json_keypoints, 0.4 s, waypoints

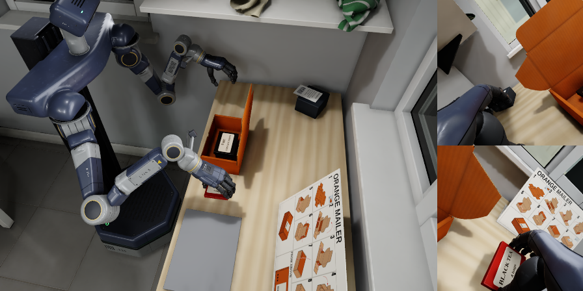R 570 -237 920, 12 -1 -99, 99 -2 12, 80, tips 15 1 126, 21 95 126, 4 96 125, -13 97 122, -28 93 107. L 486 263 976, 42 -4 -91, -90 8 -42, 72, tips 15 -3 124, 21 -91 125, 4 -91 126, -13 -91 121, -27 -89 109. Base. Camera 723 -834 1872, -15 63 -76, 97 22 -1
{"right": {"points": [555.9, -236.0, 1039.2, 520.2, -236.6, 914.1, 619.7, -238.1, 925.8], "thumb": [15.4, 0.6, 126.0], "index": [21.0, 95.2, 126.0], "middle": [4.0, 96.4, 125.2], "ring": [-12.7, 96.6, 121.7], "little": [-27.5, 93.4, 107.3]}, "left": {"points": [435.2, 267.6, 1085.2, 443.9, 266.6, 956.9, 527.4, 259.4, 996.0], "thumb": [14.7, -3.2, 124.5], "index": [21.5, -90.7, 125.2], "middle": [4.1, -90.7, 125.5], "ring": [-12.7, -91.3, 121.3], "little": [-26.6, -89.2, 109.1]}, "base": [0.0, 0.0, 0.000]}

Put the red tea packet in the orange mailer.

{"right": {"points": [534.6, -82.7, 1045.2, 503.3, -83.2, 921.8, 588.5, -83.7, 929.8], "thumb": [15.3, 13.7, 127.1], "index": [20.2, 87.4, 127.0], "middle": [4.1, 93.6, 125.3], "ring": [-12.6, 95.4, 121.7], "little": [-27.6, 93.5, 107.2]}, "left": {"points": [435.0, 267.7, 1084.9, 443.6, 266.8, 956.5, 527.5, 259.5, 995.7], "thumb": [14.7, -2.9, 124.5], "index": [21.4, -90.9, 125.2], "middle": [4.1, -90.9, 125.5], "ring": [-12.7, -91.5, 121.3], "little": [-27.3, -92.6, 107.7]}}
